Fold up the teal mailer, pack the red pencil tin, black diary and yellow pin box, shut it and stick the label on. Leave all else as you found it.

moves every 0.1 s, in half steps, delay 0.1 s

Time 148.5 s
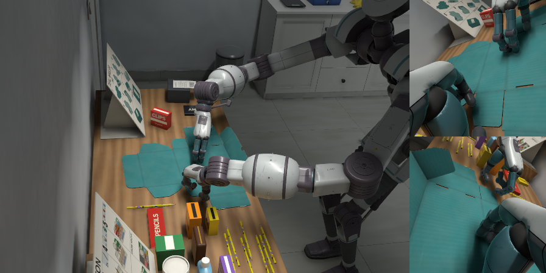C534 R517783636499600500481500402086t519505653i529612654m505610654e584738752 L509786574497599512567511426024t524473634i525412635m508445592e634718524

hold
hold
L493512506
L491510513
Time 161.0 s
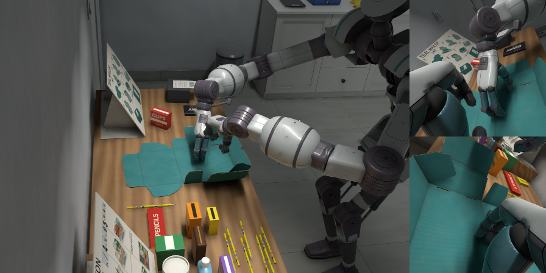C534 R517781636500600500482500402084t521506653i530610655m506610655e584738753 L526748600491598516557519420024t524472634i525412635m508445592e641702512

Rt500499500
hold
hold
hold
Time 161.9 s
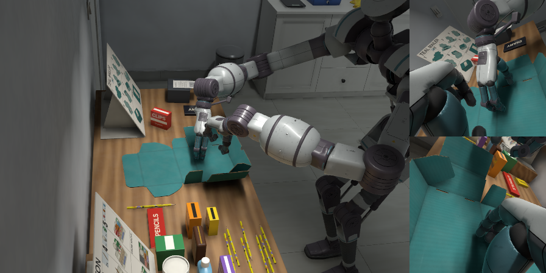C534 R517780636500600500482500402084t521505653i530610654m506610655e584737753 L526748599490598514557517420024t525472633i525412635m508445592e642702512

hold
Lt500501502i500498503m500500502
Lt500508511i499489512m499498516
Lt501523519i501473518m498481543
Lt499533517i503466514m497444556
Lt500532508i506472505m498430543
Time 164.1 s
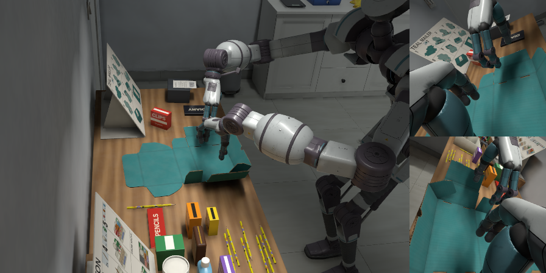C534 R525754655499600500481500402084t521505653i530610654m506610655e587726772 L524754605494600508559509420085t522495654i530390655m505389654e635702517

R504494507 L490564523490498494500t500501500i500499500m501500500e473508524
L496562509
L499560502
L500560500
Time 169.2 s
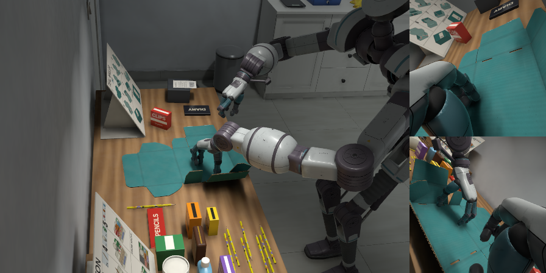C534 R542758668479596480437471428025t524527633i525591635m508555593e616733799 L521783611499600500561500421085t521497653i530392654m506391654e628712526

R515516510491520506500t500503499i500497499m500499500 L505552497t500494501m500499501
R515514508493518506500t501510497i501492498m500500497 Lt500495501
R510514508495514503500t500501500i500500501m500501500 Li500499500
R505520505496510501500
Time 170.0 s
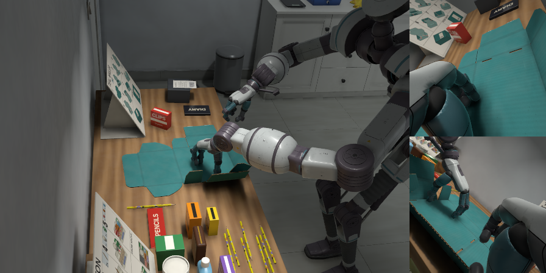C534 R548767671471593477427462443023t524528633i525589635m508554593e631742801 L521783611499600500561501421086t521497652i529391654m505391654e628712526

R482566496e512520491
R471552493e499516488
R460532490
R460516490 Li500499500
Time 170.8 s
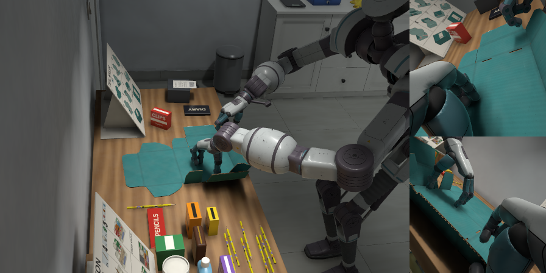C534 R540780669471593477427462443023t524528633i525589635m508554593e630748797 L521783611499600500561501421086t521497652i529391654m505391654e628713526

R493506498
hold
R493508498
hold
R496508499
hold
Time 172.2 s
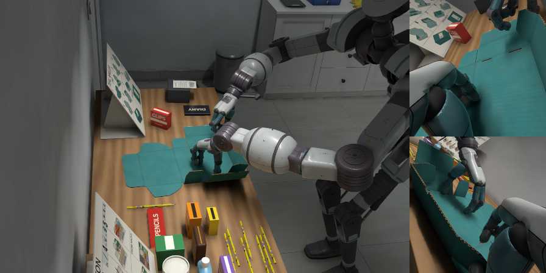C534 R534777665481595474445468423024t525527633i525589635m508554593e614733798 L521783611499600500561501421086t521497652i529391654m505391653e628713526

R482494470507462494500
R487494466507462494500
R493496465507462496500
R497496466507462496500
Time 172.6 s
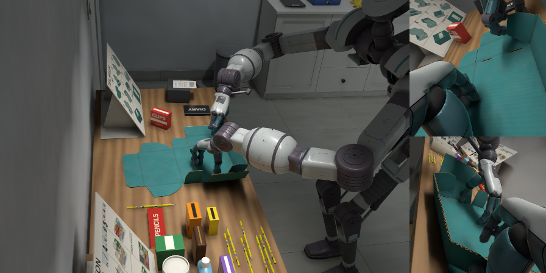C534 R532775659491597476471474408024t524527634i525589635m508554593e601727790 L521783611499600500561501421086t521497652i529391654m505391653e628713526

R500498463507462496500
R504500462505462497500
R510502460505462497500
R518504460504462499500t501502499
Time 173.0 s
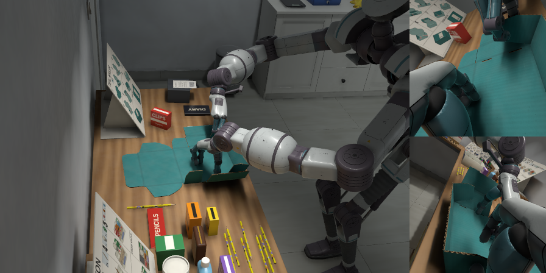C534 R534773652498597478495478403024t523527634i525589635m508554593e595728782 L521783611499600500561501421086t521497652i529391654m505391653e628713526

R522506459502462499500
R525512462501462498500
R525510469501468498500
R508488485501486498500e486490485
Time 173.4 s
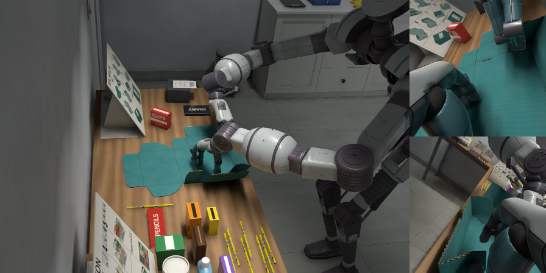C534 R540774644505598480525479406023t524528633i525589635m508554593e588731770 L521783611499600500561501421086t521497652i529391654m505391653e628713526

R486462504499506498500
R464446520499520498500
R450450528499526498500t501500500
R426470534496530499500
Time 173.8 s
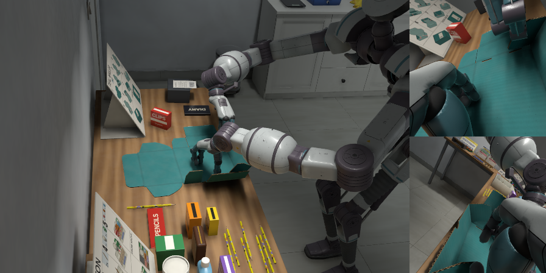C534 R538765646504598479520479404022t524529633i525589635m508554593e588726774 L521783611499600500561501421086t521497652i529391654m505391653e628712526

R409500541496532499500t500499501
R402520543496530499500e506494513
R399524540498530499500
R400534535501526498500
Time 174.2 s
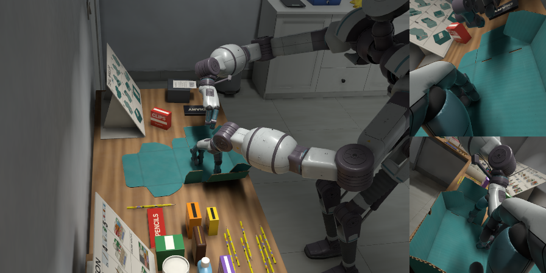C534 R522763653500597476500476403023t525528633i525589635m508554593e589724776 L521783611499600500561501421086t521497652i529391654m505391653e628712526

R401546526507522496500
R404556520511520495500
R409562514512516493500
R416562512512512493500e467496447
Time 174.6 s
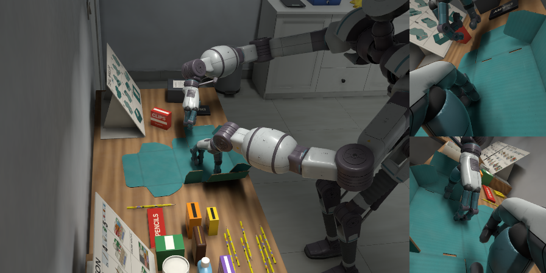C534 R500772660500598481481481404023t525528634i525589635m508554593e584725767 L521783611499600500561501421086t521497652i529391654m505391653e628712526

R430560508513510494500
R453558504510508497500
R477554500
R489552499
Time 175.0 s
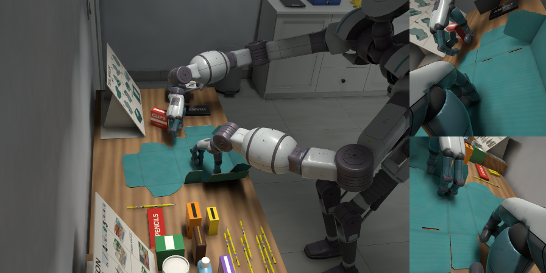C534 R488781662504599487475488404023t525528634i525589635m508554593e579725760 L521783611499600500561501421086t521497652i529391654m505391653e628713526

R493546498
R496530499
hold
hold
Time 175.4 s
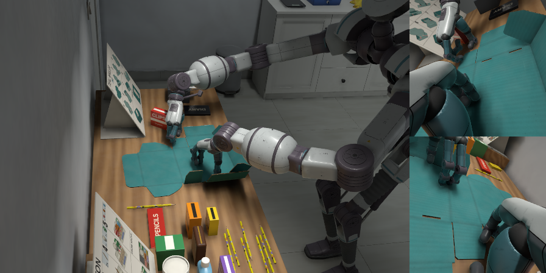C534 R488788662503599488474489404022t524529633i525589635m508554593e580728758 L521783611499600500561501421086t521497652i529391654m505391653e628713526

R495516497t500498501
hold
R497516490
R498514484
R499514480
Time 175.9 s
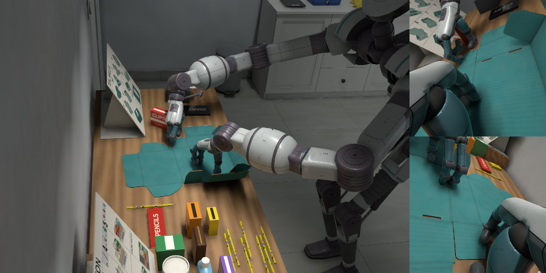C534 R488788662502599488474489404023t524528632i525589635m508554593e580728758 L521783611499600500561501421086t521497652i529391654m505391653e628713526

R500514477
R500512477t500499502
R500512477
R501514479 L503552497
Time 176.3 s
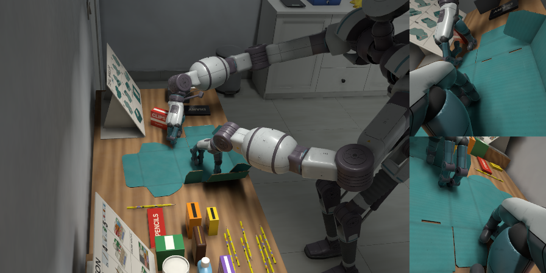C534 R488788659502599489474490404025t523526634i525589635m508554593e580728756 L521783611499600500561501421086t521497652i529391654m505391653e628713526

R499514482t503502500
R500512484498500499500t503503499
R498508484493500498500t504504499
R498504486491500498500t505506498
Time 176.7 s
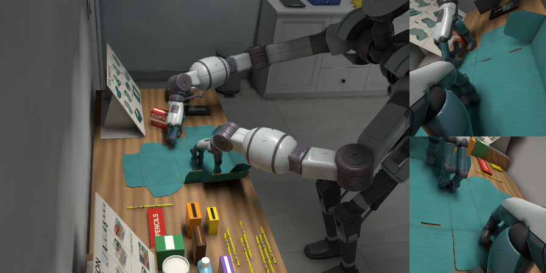C534 R489787659503599488475489404028t521523635i525589635m508554593e579728756 L521783611499600500561501421086t521497652i529392654m505391654e628713526

R498498486489500497500t505507497
R498494486489502497500t506508497e503502505
R500492485489502497500t506509496
R500490484486500495500t506509496
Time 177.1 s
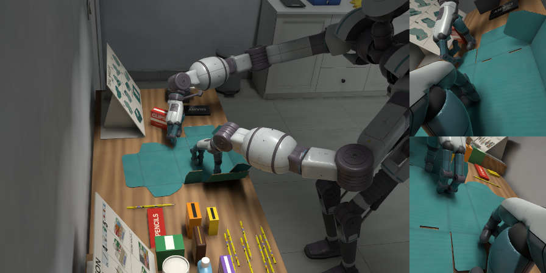C534 R488786659504598482475483405028t522523635i525589635m508554593e580729757 L521783611499600500561501421086t521498652i529392654m505391653e628713526

R501490481486500495500t506510496
R501492479486502495500t507510496
R502492477488502495500
R503490472488500495500t506509497
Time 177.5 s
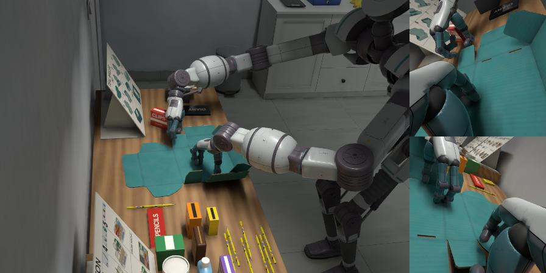C534 R488781658506596473474475407025t523526632i525589635m508554593e581730758 L521783611499600500561501421086t521498652i529392654m505391654e628713526

R503488466489500497500
R506486459489502497500
R506486453489502497500t502504502
R508492444498500499500t500500504
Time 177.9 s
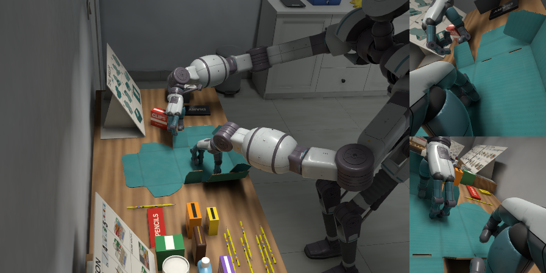C534 R490775654508593465474468409017t528534627i525589635m508554593e581731757 L521783611499600500561501421086t521497652i529391654m505391653e628713526

R510498435506500500500t499497505e487488481
R512510428513500503500t498494506
R510522429518500506500t497493505
R510532435524500506500t497494504
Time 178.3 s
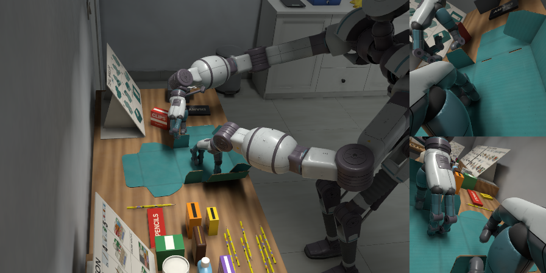C534 R493772641508595468474471408018t527533632i525589635m508554593e579729752 L521783611499600500561501421086t521497652i529391654m505391653e628712526

R507540442526502505500t497495503
R505550451526500505500
R501546465522500506500t499498500
R495512489509500502500e492486494
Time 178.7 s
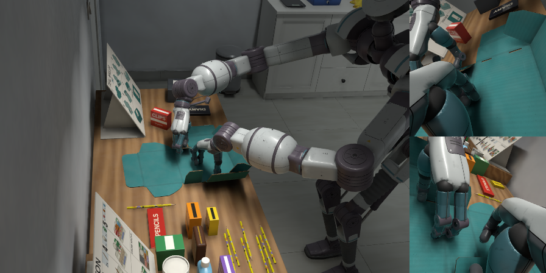C534 R496781629503599489475490404025t524526636i525589635m508554593e574726741 L521783611499600500561501421086t521497652i529391654m505391653e628712526

R492472515491500498500t500501498
R488444532482500496500t500501498
R489438542478500496500t500501498
R494444555481498497500t500501499
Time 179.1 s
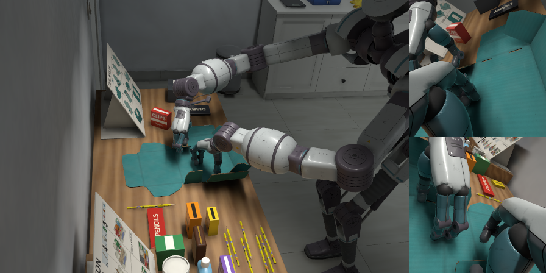C534 R495775632503599485475486404025t524526635i525589635m508554593e574724746 L521783611499600500561501421086t521497652i529391654m505391653e628713526

R505460571485496500500t500501499
R515474585493492506500e530492581
R523492593500490508500e535488586
R523504595504490507500e541490582
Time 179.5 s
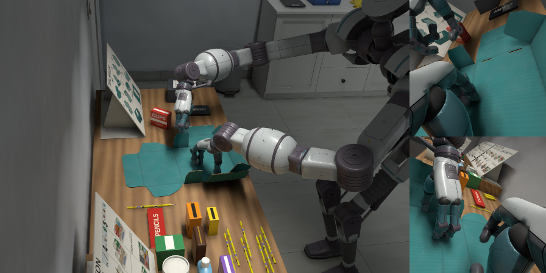C534 R498763648500597475479476405024t524528633i525589635m508554593e582723766 L521783611499600500561501421086t521497652i529391654m505391653e628713526

R525518595505492505500e541494574
R523530593507492502500e540494566
R520544590510494497500
R518554584511494495500
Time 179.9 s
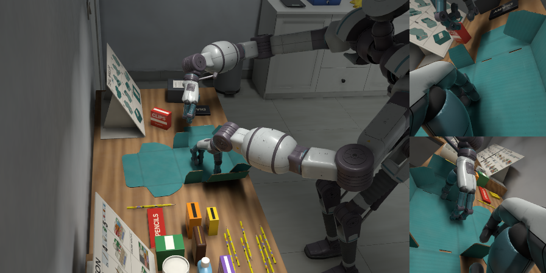C534 R504766669497598479486479403023t524528633i525589635m508554593e590722780 L521783611499600500561501421086t521497652i529391654m505391653e628712526

R517562578512496493500
R512560569511496493500
R509558556509496494500
R503554534
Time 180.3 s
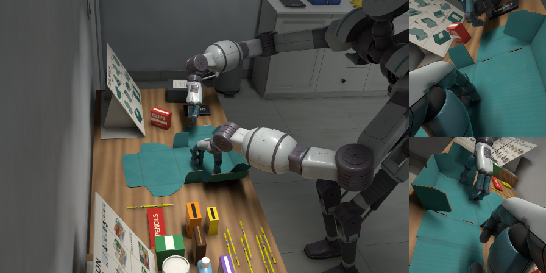C534 R509776684501599485488485402023t524528633i525589635m508554593e595722786 L521783611499600500561501421086t521497652i529391654m505391653e628712526

R499550511503500497500e502506501
R496546499
R493542498
R494528500
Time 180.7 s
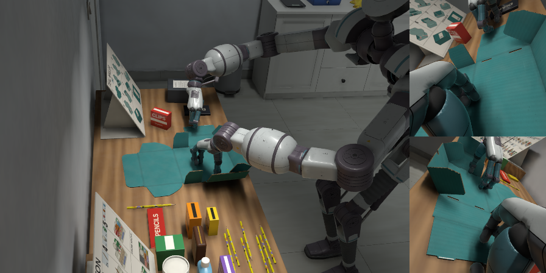C534 R510787689502599488488488401024t524528633i525589635m508554593e597725786 L521783611499600500561501421086t521497652i529391654m505391653e628713526

hold
R496512499
hold
R495510497t500499502
R497510490
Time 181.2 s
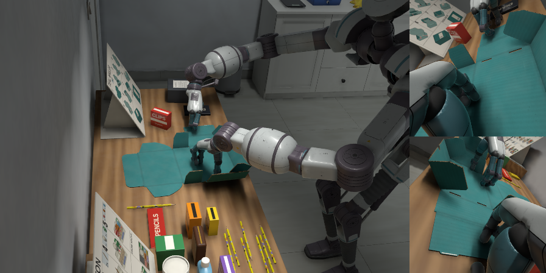C534 R510788689502599488488489401023t524528632i525589635m508554593e596725786 L521783611499600500561501421086t521497652i529391654m505391653e628713526

R499512482t501499502
R502514475
R502514475
R502514475
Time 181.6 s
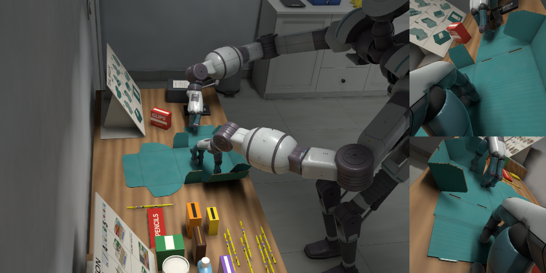C534 R511788686502599488488489401023t524528633i525589635m508554593e596725785 L521783611499600500561501421086t521497652i529391654m505391653e628713526

R501514473
R502516475
Rt503503499
R501512481491500496500t504504498
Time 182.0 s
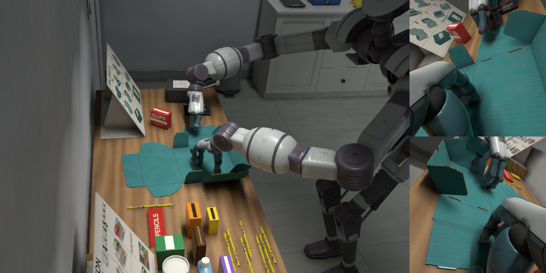C534 R511787684502599489488489401027t522524635i525589635m508554593e595725784 L521783611499600500561501421086t521498652i529392654m505391654e628713526

R500506484486502495500t504505498
R500500484484502496500t505507497
R499494482484502496500t505508497
R499488482484502496500t505510496
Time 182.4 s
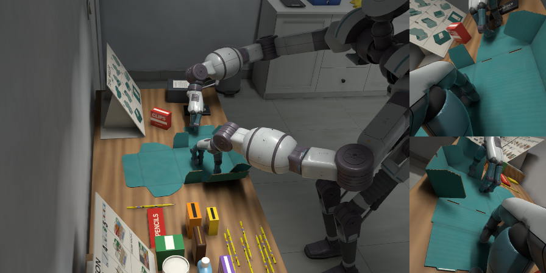C534 R511786684504598483488483402029t522522636i525589635m508554593e596727785 L521783611499600500561501421086t521498652i529392654m505391654e628713526

R501484479484502496500t505511495
R501484479489500497500t504512495
R500484477491500496500t505513494e500498500
R502486475491502496500t504512495
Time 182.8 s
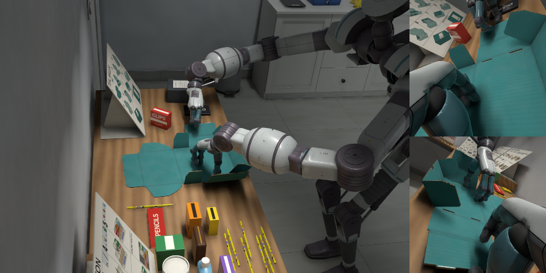C534 R511782683506596474488474404027t524524634i525589635m508554593e598728785 L521783611499600500561501421086t520498652i529393654m505391654e628713526

R502488475493502496500t503512496
R502492477493502498500t502510497
R497492482493502498500t502508499
R494498500498500499500t501505501
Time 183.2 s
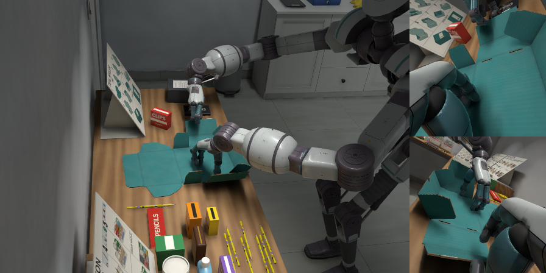C534 R512776680507595468488469406018t526533628i525589635m508554593e598727786 L521783611499600500561501421086t520498652i529392654m505391653e628713526

R488502518504500501500t500502502
R487508528509502502500t498494505
R487516528508502500500t497492504
R489530522506500500500
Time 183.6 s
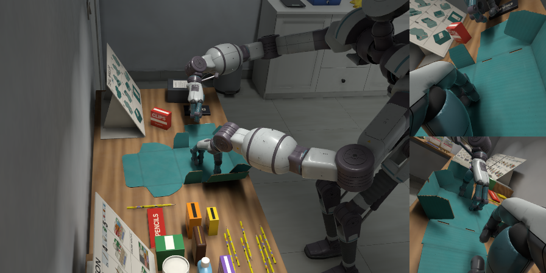C534 R511775685506596471487472405018t526533632i525589635m508554593e598726788 L521783611499600500561501421086t520498652i529392654m506391653e628713526

R491542513506500500500
R492548508506500500500t499498500e499504498
R492548508506500500500e499504496
R493540504e501506496
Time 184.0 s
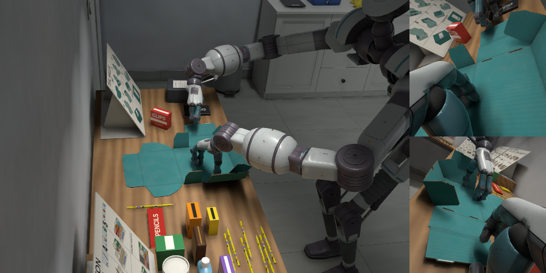C534 R510783688505597475488476404023t524528633i525589635m508554593e599727787 L521783611499600500561501421086t520498652i529392654m506391653e628713526

R495534497
R495520495
hold
Rt500500501
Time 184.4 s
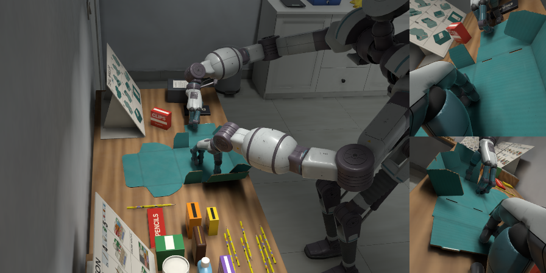C534 R510787688505597477487478403023t524528633i525589635m508554593e599728786 L521783611499600500561501421086t520498652i529392654m505391653e628712526

hold
R495512497
R497512488
R501512479
R502512475t501500501
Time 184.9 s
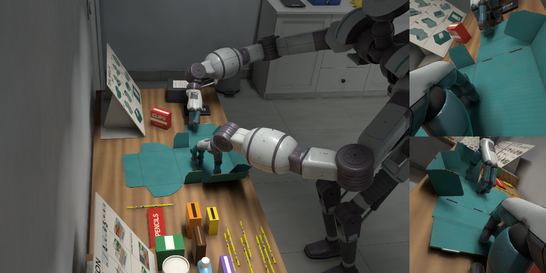C534 R511787687505597477487478403023t524528633i525589635m508554593e598728786 L521783611499600500561501421086t520498652i529392654m505391653e628713526

R502512477
R500510477496502499500
R501506479
R499498482493500498500
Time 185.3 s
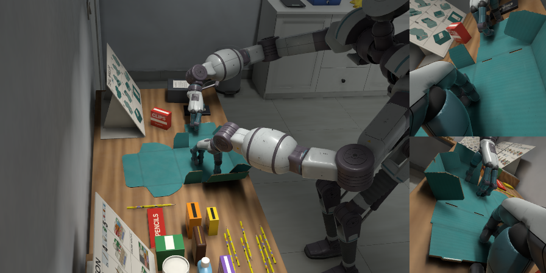C534 R512787683505597476487477404024t524527633i525589635m508554593e598729785 L521783611499600500561501421086t520498652i529392654m505391653e628713526

R497488488491500498500
R496480493491500498500
R497476495491500496500
R495470491
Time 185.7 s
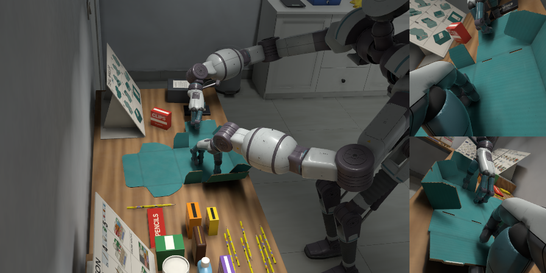C534 R513782681506595470487471405024t525528634i525589635m508554593e599729786 L521783611499600500561501421086t520498652i529392654m506391653e628713526

R495464489495500497500e495486505
R497456482493500498500t500500499e493484506
R500450475491500496500
R501446467489500497500t500501499
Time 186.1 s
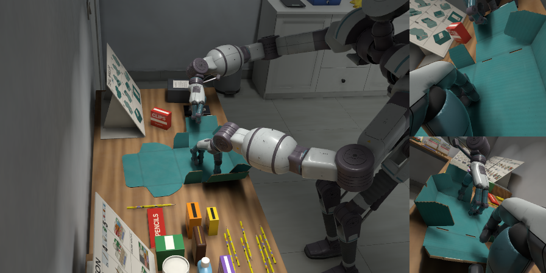C534 R513773678507594466486467407024t525527634i525589635m508554593e598727786 L521783611499600500561501421086t520498652i529392654m506391653e628713526

R502448460491500496500
R504456451
R506462445504500499500
R508470436509500502500e472480481
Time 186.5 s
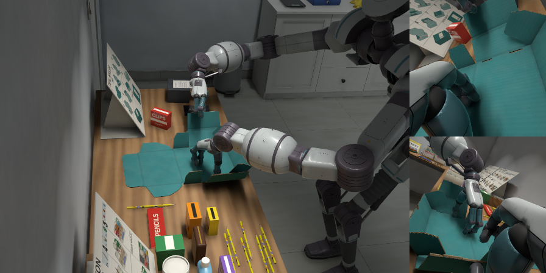C534 R515761669509592462486463408024t524527633i525589635m508554593e596726785 L521783611499600500561501421086t520498652i529392654m506391653e628713526

R509478431509500502500e470480475
R509488427509500502500e471488468
R509498427509500502500t500501500e470494465
R511510427509500502500e471498460
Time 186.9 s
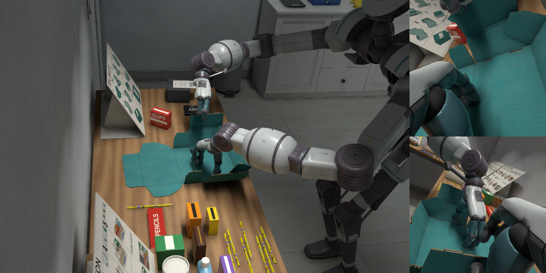C534 R519756652507595469487471405023t524528633i525589635m508554593e588722777 L521783611499600500561501421086t520498652i529392654m506391654e628713526

R508518430509500502500e473500460
R507522432509500502500e475502459
R506522445507500502500t499500500e480504464
R498494478e491494488
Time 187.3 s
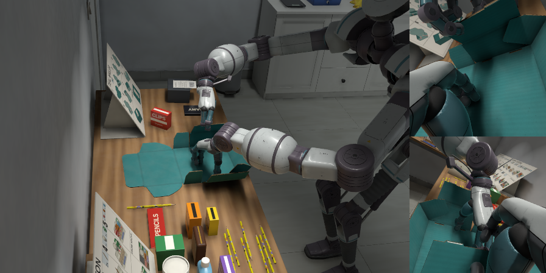C534 R522758640506597475487476404023t524528633i525589635m508554593e584722771 L521783611499600500561501421086t520498652i529392654m506391653e628713526

R490464511e499482511 L504548499
R478446535500502500500e500472525 L504534499
R470448541503504503500e500468525 L504516499
R463474533508506508500t501500500e496470516 L504496499
